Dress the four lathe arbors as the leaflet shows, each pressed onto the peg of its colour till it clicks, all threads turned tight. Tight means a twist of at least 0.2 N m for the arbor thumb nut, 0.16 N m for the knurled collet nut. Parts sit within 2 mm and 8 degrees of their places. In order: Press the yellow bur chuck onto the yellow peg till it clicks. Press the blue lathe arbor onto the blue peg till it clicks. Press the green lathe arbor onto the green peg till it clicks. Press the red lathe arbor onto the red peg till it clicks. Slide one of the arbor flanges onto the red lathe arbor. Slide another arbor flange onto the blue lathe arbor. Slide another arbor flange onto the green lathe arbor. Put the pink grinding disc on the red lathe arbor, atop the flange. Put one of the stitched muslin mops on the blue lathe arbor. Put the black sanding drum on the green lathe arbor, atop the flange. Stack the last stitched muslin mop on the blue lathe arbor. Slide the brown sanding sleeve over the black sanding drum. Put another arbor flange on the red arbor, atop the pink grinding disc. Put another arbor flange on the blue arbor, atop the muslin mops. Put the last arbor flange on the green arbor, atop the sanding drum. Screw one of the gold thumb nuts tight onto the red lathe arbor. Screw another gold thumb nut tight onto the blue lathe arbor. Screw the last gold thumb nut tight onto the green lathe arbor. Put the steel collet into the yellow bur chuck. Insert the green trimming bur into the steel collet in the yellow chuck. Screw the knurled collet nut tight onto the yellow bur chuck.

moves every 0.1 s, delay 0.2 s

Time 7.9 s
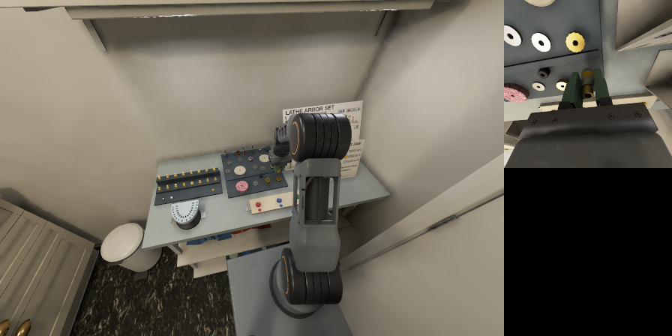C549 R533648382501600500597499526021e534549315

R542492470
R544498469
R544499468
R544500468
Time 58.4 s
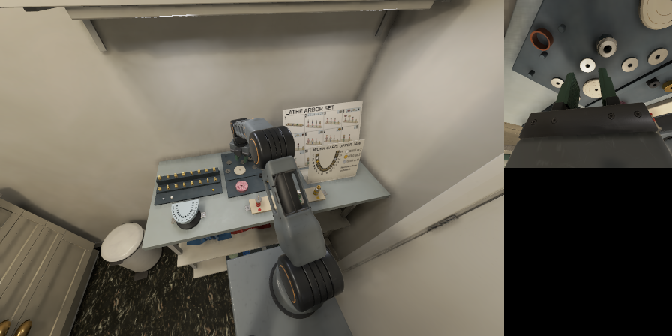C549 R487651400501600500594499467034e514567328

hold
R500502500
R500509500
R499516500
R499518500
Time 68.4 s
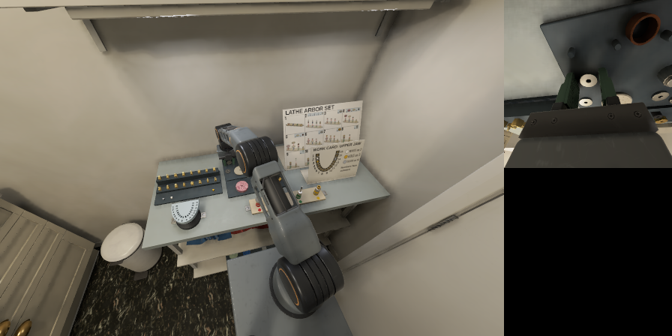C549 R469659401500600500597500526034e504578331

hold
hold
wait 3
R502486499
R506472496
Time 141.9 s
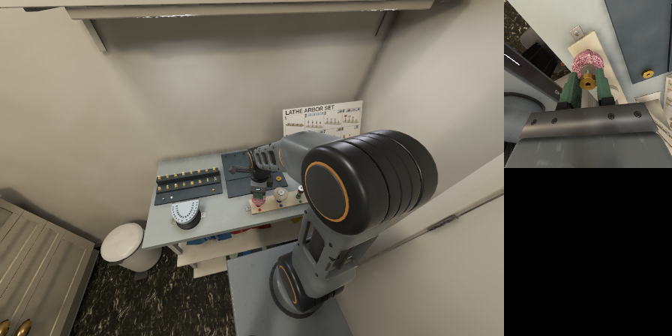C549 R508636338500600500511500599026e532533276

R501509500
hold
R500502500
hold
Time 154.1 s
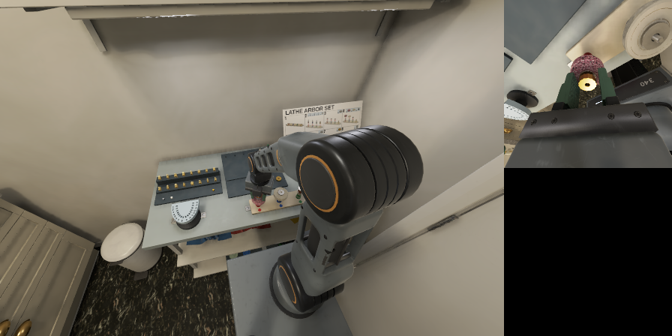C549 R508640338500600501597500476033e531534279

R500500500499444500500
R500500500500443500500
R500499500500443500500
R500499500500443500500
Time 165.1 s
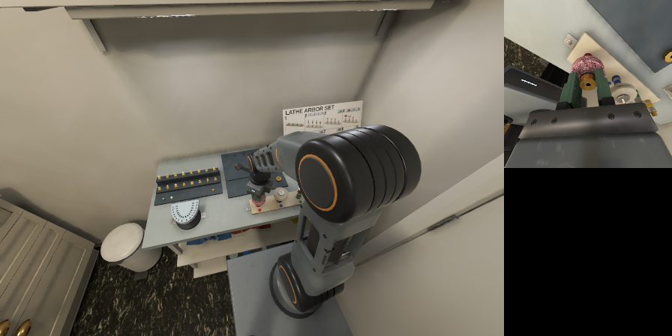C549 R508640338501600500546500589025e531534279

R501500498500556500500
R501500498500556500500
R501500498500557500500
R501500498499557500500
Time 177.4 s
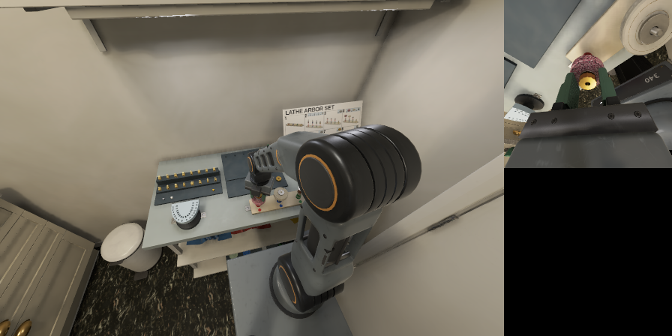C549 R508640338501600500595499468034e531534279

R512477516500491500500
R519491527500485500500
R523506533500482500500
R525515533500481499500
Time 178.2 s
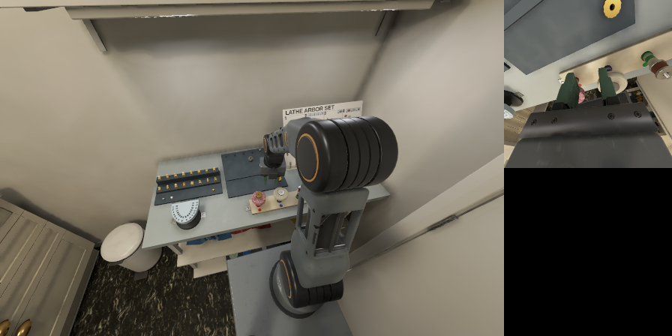C549 R520637355501600500600499501034e532536289

R522524530500483499500
R518523526500486499500
R511515516501491500500
R505507506501496500500
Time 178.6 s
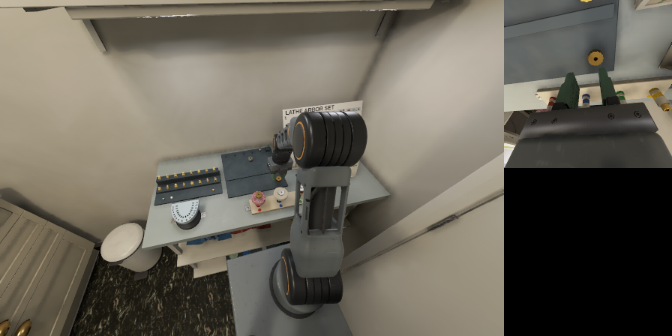C549 R531649370501600499595500530034e534543305

R501502501
hold
hold
hold
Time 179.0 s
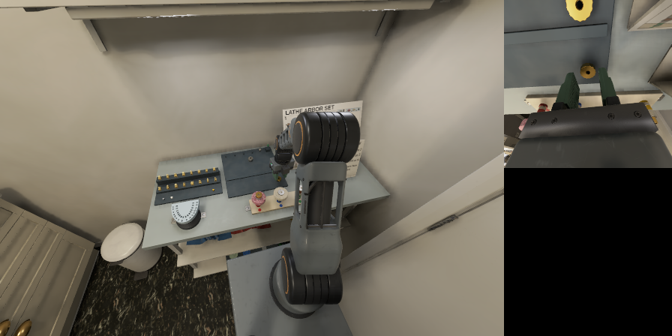C549 R533652373501600500593500536034e535546310

R500508500
R499515500
R499517500
R500513500
hold
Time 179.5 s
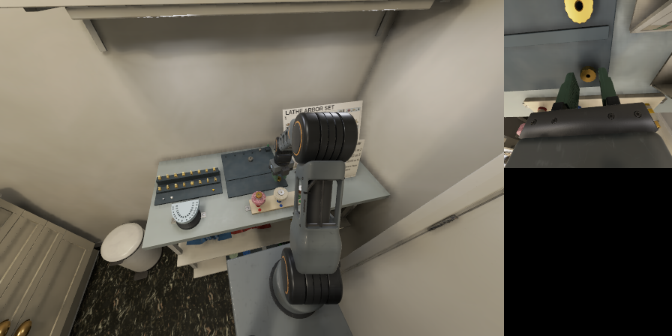C549 R533655373501600500593499536034e534547312

R500502500
R500500500
R500500500500500500466
hold
hold
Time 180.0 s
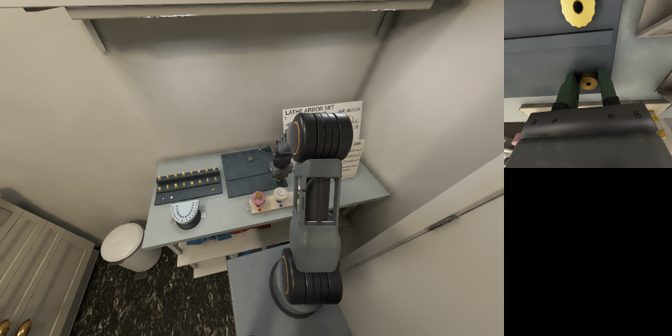C549 R533658373501600500593499536034e534548314

R500500500
hold
hold
hold
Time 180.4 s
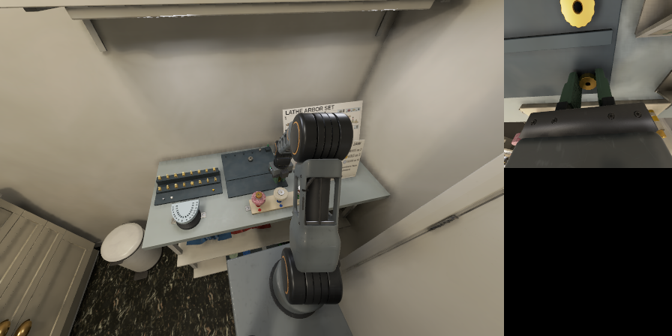C549 R533658373501600500593499536026e534548314

hold
R500486497500498500500
R499471492500495500500
R499464483500489500500
R498465476500484500500
R498469473500481500500
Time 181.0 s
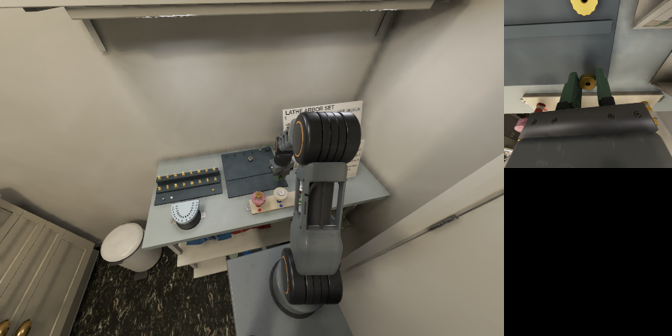C549 R533650371501600500591499541026e534545310

R498474471499481500500
R498478472499481500500
R498481473499481500500
R497484472499481500500
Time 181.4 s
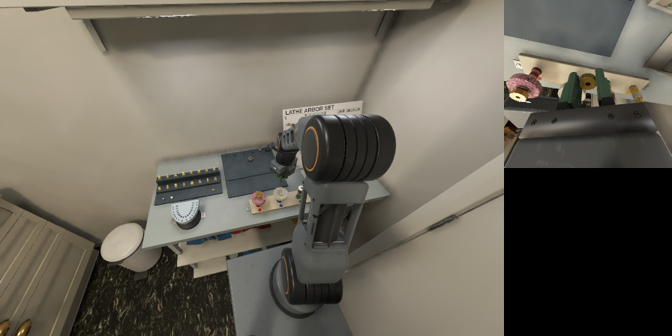C549 R532638359501600500577499564026e535538294

R498488473500481500500
R498498476500483500500
R499507481499487500500
R499509490499493500500
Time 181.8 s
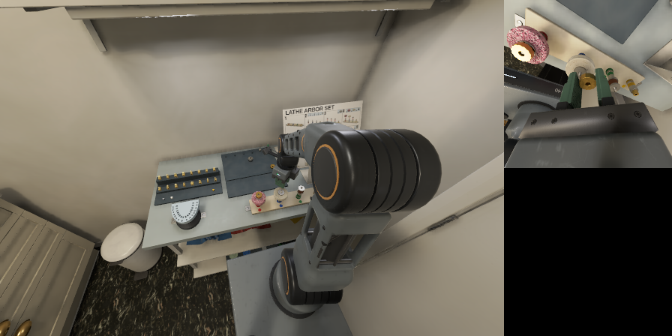C549 R531632348501600501556499583026e535534280

R500506497
hold
hold
hold
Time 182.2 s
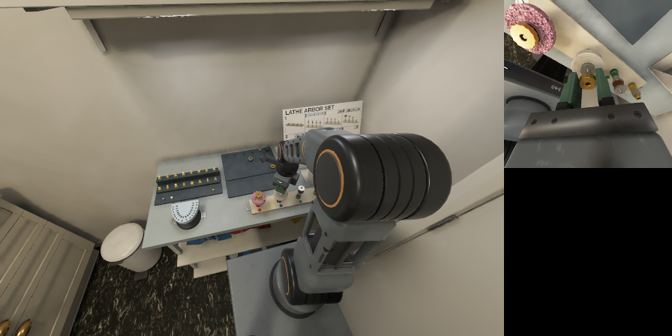C549 R531635344500600500549500587026e535533277

R500503499
R501506499
R501507500
R501507500
R500506500
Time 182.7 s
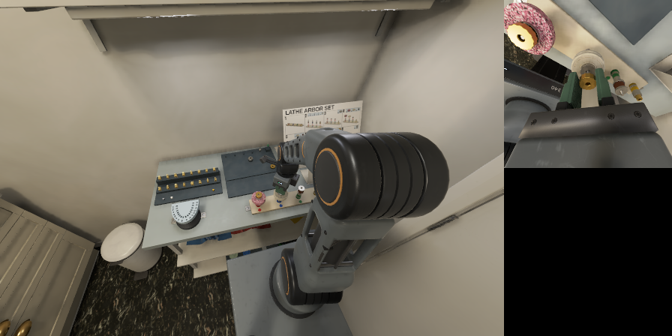C549 R531637343500600500549500587026e535534278

R500506500
R500504500
hold
hold
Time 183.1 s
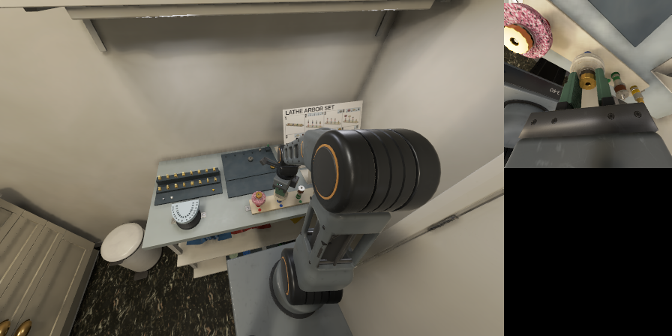C549 R531639343500600500549500587026e535534280

R501501500500521500500
R501501499500543500500
R501501499500553500500
R501501499500554500500
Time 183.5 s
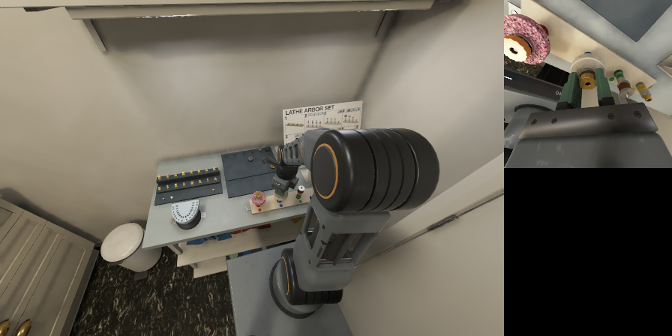C549 R531639344500600500558500581026e535534280

R501501499500554500500
R501501499500554500500
R501501498500554500500
R500501498500554500500
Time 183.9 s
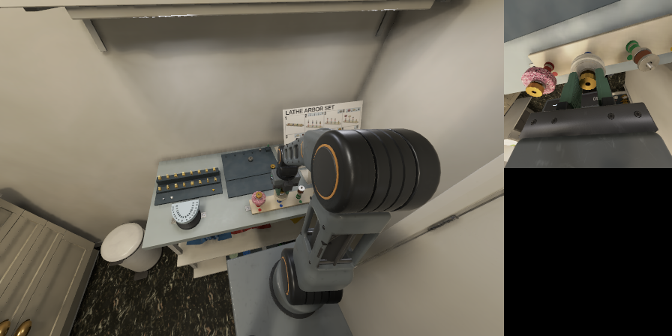C549 R531639343500600500600500507026e535534280

R500501498499554500500
R500501498499554500500
R500501498500554500500
R500501498500554500500
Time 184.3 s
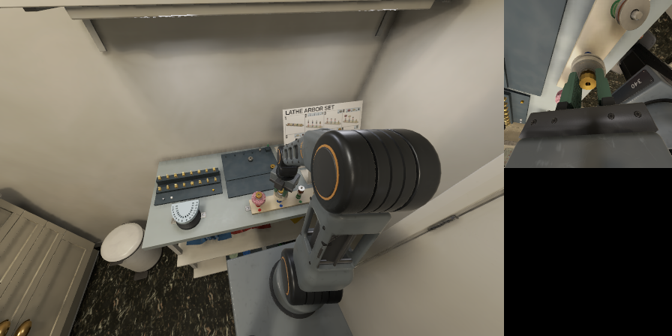C549 R531639343500600500576500435026e535534280

R500501498499554500500
R499501498499554500500
R499501498500554500500
R499501499500553501500
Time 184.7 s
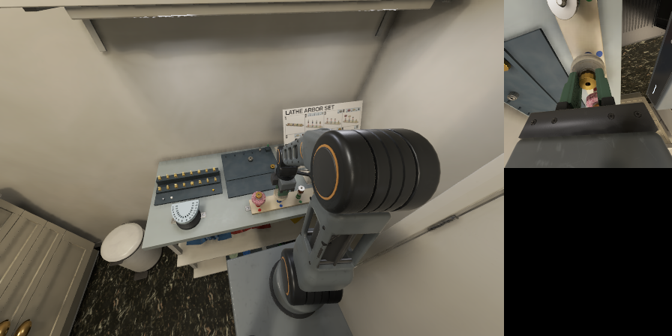C549 R531639343501600500507500400026e535534280

R499501499500554501500
R499501499500554500500
R499501499500554500500
R499501499500550500510
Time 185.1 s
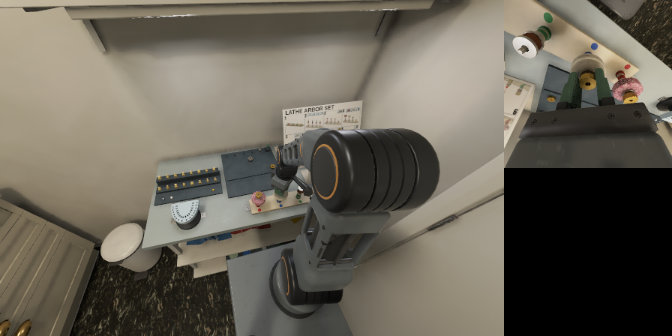C549 R531639344501600500434501425026e535534280

R499501499500532500508
R499501499500512500500
hold
hold
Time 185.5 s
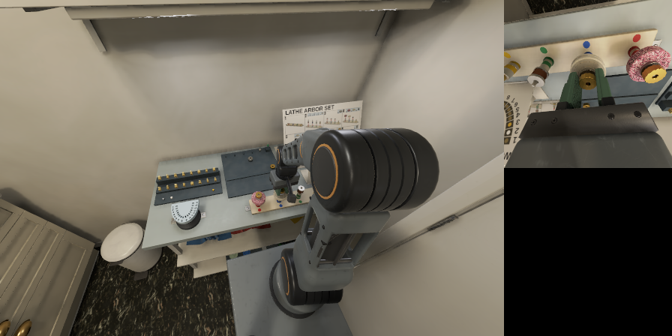C549 R531639344501600500404501472026e535534280

hold
hold
hold
hold
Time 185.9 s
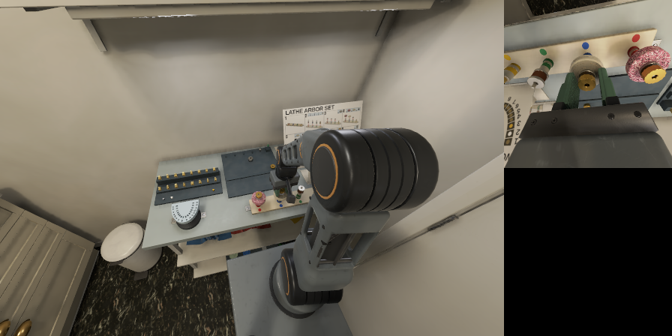C549 R531640343501600500404501472034e535534280

hold
R501500500
R502501500500497500500
R501501500500479500500
R500501500500459500500
R500500500500449500500
R500500500499447500500
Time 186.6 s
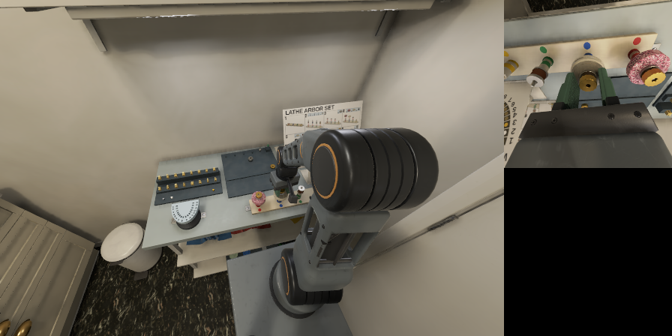C549 R531640343501600500408501461034e535534280

R500500500499447500500
R500500500500447500500
R500499500500447500500
R500499500500447500500
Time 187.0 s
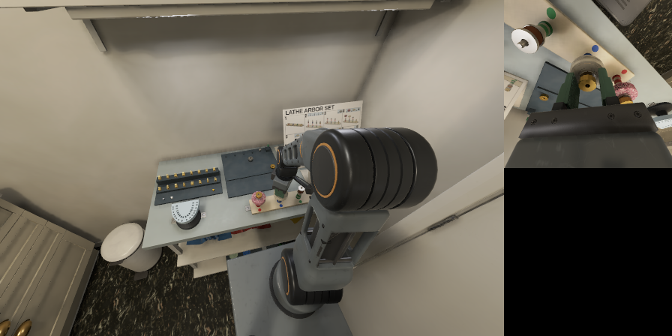C549 R531640343501600500452500412034e535534281

R500500501500447500500
R500500500500447500500
R500500500500447500500
R500500500500447500500
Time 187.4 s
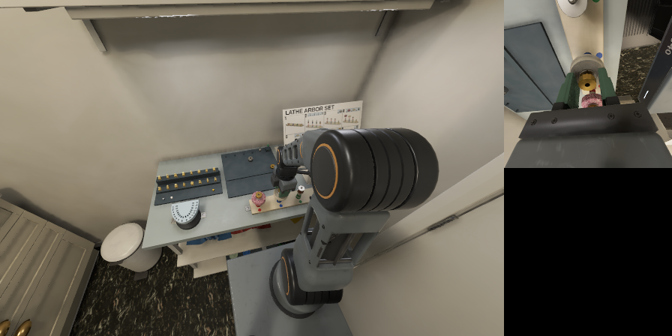C549 R531640343501600500537500407034e535534280

R501500500500447500500
R501500500500447500500
R500500500500447500500
R500500500500447499500
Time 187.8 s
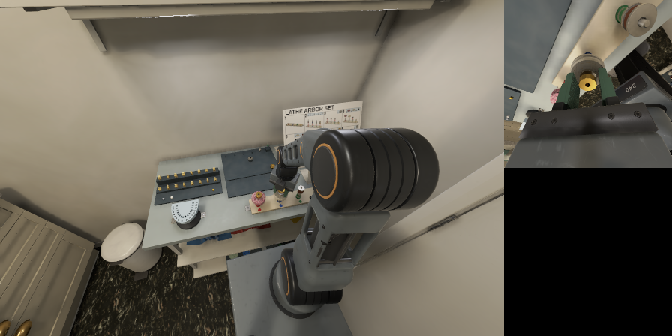C549 R531640343500600500592500461034e535534280

R500500500500447499500
R500500500499448500500
R500500500499447500500
R500500500500447500500
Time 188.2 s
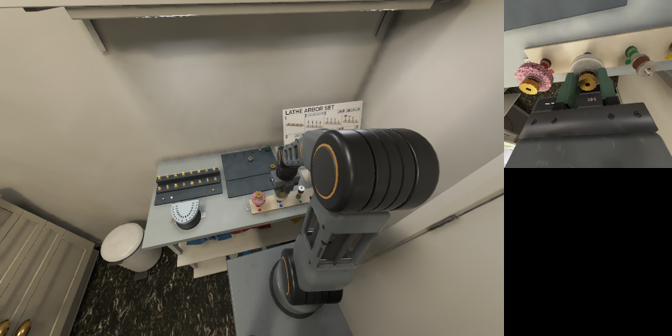C549 R531640343501600500596499528034e535534280

R500499500500447500500
R500499500500447500500
R500500500500447500500
R500500500500447500500
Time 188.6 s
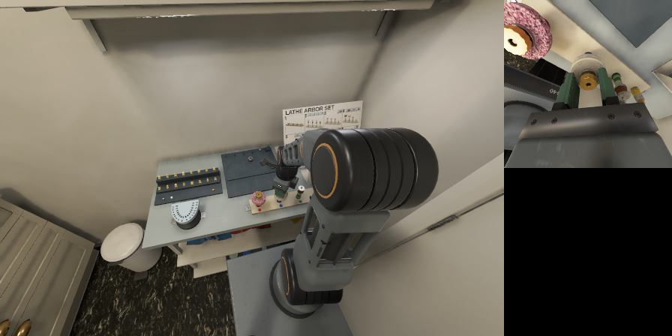C549 R531640343500600500549500587034e535534280

R500500500500447500500
R500500500500447500500
R500500500500447500500
R500500500500447500500
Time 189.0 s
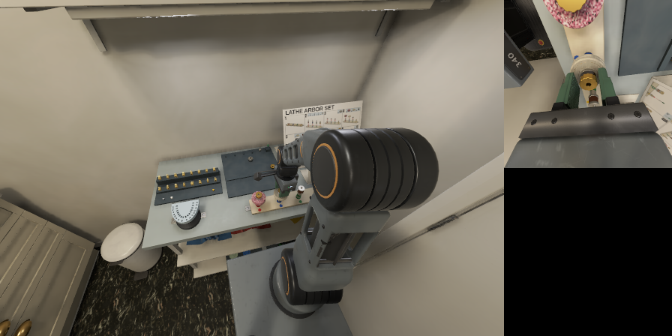C549 R531640343501600500463500593034e535534280

R500500500500447500500
R500500500500451500500
R500500500500469500500
hold
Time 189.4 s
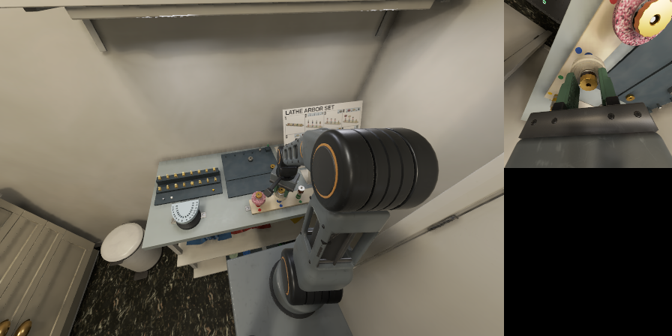C549 R531640343501600500408501540034e535534280

hold
R500500500500500500466
hold
hold
hold
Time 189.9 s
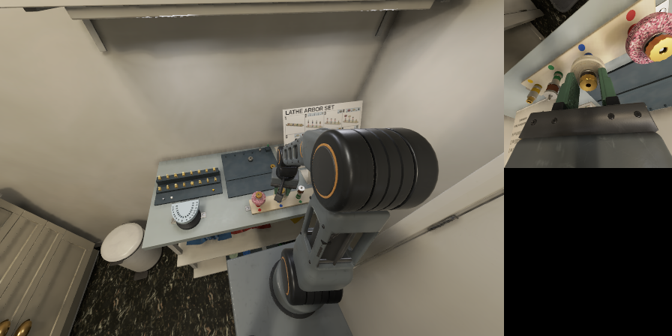C549 R531640343501600500401501513034e535534280

hold
hold
R500500500500504500500
R500500500500523500500
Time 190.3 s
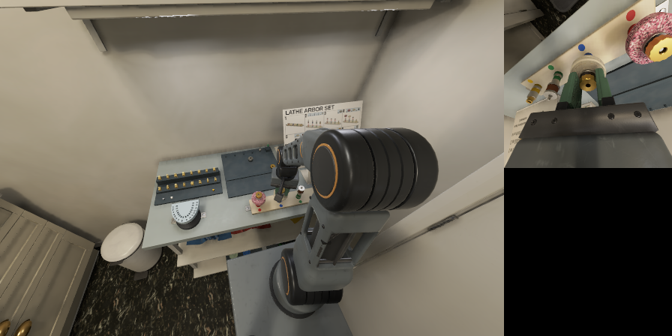C549 R531640343501600500401501513026e535534280

R500500500500544500500
R500500500500555500500
R501500500500557500500
R501500500501557500500
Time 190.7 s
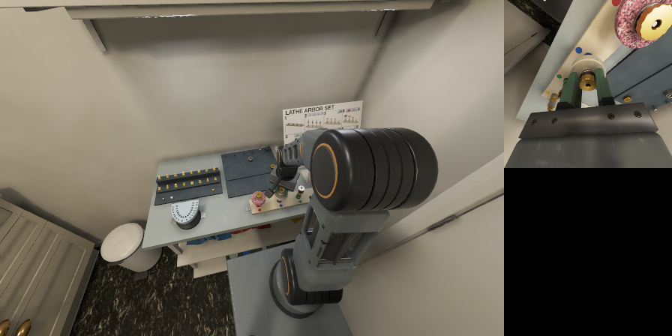C549 R531640343501600500416501554025e535534280

R501500500501557500500
R501500500500557500500
R501500500500557500500
R501500499500557500500
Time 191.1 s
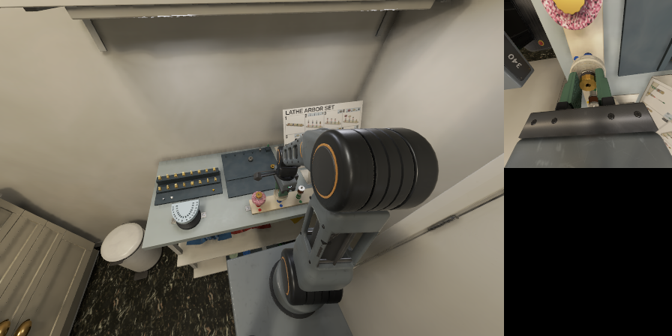C549 R531640343501600500484500599025e535534280

R501500499500556500500
R501500499500557500500
R501500499500557500500
R501500499500556500500
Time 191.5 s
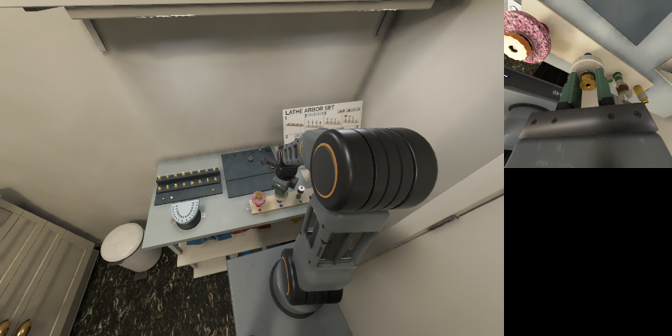C549 R531640343500600500562500578025e535534280

R501500499500557500500
R501500499500557500500
R500500499500556500500
R500500498500557500500
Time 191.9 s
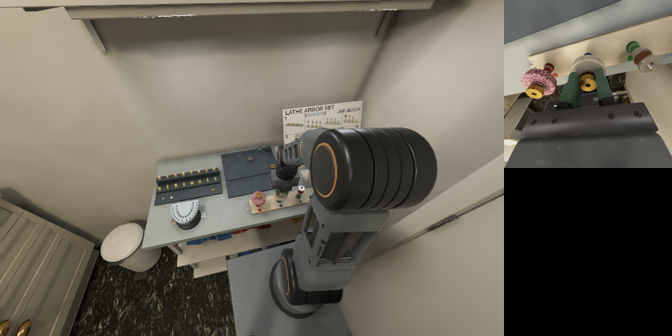C549 R531640344500600500600500506025e535534281

R500500499500557500500
R500500499500557500500
R500500499500556500500
R500500499500556500500
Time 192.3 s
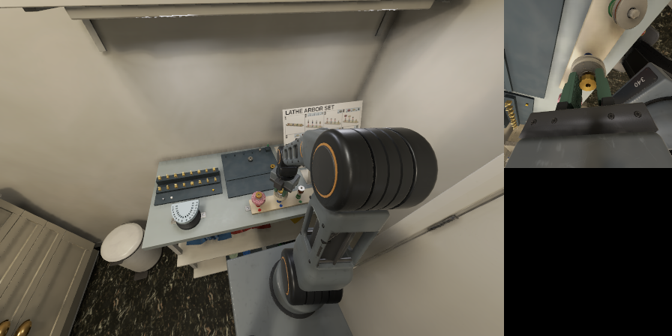C549 R531640344500600500571500430025e535534281

R500500499500557500500
R500500499500557500500
R500500499500557500500
R500500499500557500500
